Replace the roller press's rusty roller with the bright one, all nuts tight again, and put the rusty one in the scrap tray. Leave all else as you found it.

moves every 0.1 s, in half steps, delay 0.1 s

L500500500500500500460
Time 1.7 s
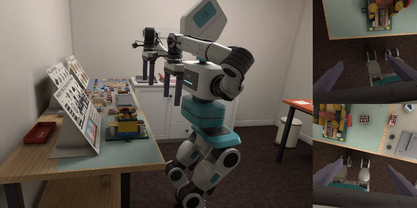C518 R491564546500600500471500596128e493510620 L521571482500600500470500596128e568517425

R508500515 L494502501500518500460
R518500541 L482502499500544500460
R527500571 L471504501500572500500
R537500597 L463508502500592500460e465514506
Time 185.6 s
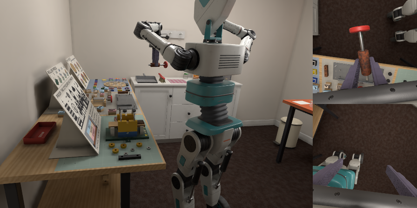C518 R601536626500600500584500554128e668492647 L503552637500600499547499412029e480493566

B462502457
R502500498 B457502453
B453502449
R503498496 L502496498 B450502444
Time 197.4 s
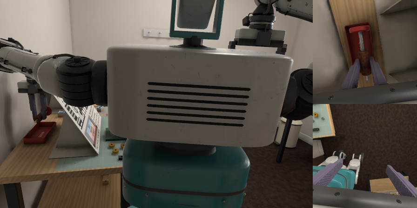C518 R576536411500600500600500495128e643492387 L370598474500600500599500515029e393519403

L500494500
hold
hold
L492512501504498501500
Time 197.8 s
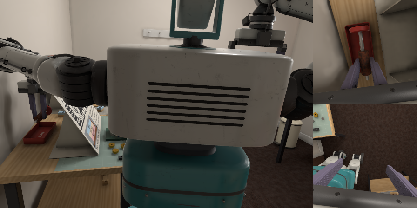C518 R576536411500600500600500495128e643492387 L370598474500600500599500515029e393519403

L484530499508498501500
L486546500508500501500
L494554501508500501500
L500556502510500502500
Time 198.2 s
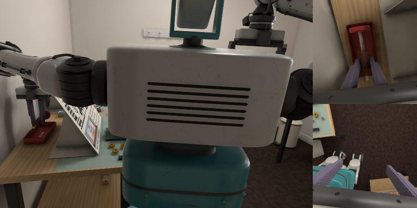C518 R576536411500600500600500495128e643492387 L368606474499600504599500516029e392522401

L502552502510500502500
L500540502
L500528500502500500517
L500512500
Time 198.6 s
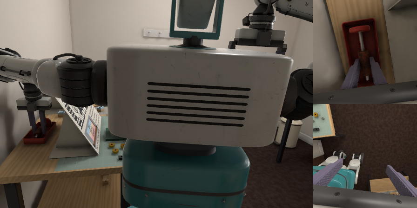C518 R576536411500600500600500495128e643492387 L368618474498600509599500516029e391526401

hold
hold
hold
hold
hold
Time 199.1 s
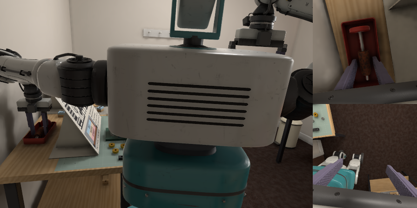C518 R576536411500600500600500495128e643492387 L368618474498600509599500516046e391526400

L500480498496500499500
L500456498492500499500
L502438498492500499500
L502428498492500499500
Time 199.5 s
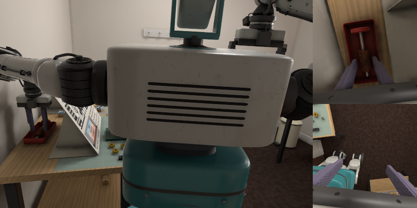C518 R576536411500600500600500495128e643492387 L368610474499600505599500516046e391524401

L505414497492500499500
L505402497492500499500
L507394497494500499500
L506390499e508462501
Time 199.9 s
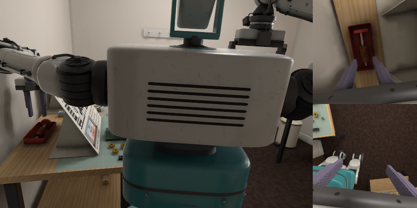C518 R576536411500600500600500495128e643492387 L369589473500600501599500516046e392518401

L504388499e510458502
L504388499e515458508
L510390500e519456517
L516392503
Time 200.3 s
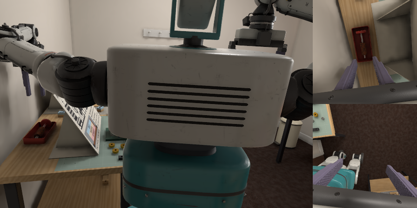C518 R576536411500600500600500495128e643492387 L370564473500600500599500516046e395509403

L535398510500504500500
L554412517500516500500
L573442526498548502500
L584474532498582502500
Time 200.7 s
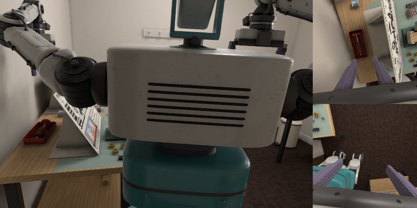C518 R576536411500600500600500495128e643492387 L379546476500600501600500506046e399502406

L586496532498598500500e519490517
L578504529500598498500e516492515
L561504522500580498500
L542504515500556500500
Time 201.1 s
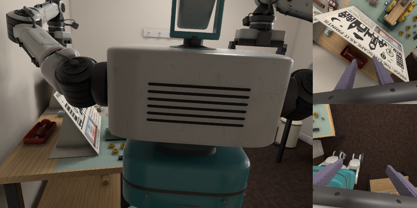C518 R576536411500600500600500495128e643492387 L396545482500600500580500440046e404499411

L521502509500530500500
L506502503
hold
hold
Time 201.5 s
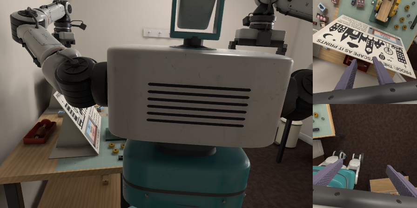C518 R576536411500600500600500495128e643492387 L400545484499600500567500425046e405500413

hold
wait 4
B500500498
B500500492
L500502500 B500500482
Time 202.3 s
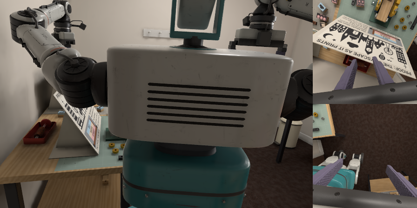C518 R576536411500600500600500495128e643492387 L401545484500600500567500426046e405500413

B500500473
L502500502 B500500464
B500500456
R502500498 L504500501 B500500448
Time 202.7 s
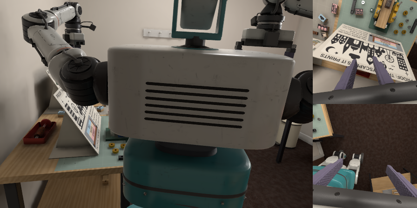C518 R581536407500600500599500487128e646492377 L411545493500600500561500421046e411500421

B500500442
L502498500 B500500436
B500500431
B500500426
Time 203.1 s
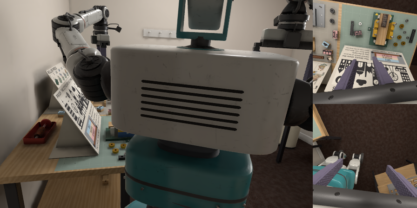C518 R592536393500600500595500468128e649492347 L443545512500600500544500410046e431500444

B500500423
L502500500 B500500421
B500500420
B500500420
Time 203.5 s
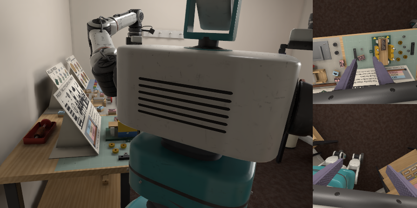C518 R600536374500600500584500446128e645492316 L485545525499600500521500402046e457500463

B500500422
B500500424
B500500427
B500500431
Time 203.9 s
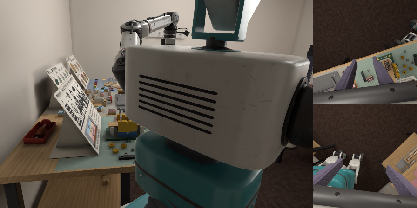C518 R604536354500600500569500428128e634492287 L528545529499600500497500400046e485500474

B500500437
L498500500 B500500443
B500500450
L498500502 B500500457
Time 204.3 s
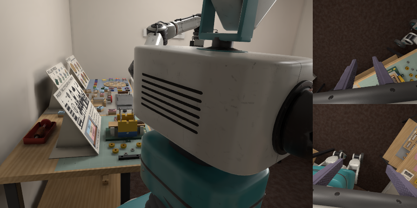C518 R604536340500600500556500417128e624492271 L558545524499600500480500402046e503500478

B500500466
R500500502 L498500502 B500500475
B500500483
R500500502 L498500502
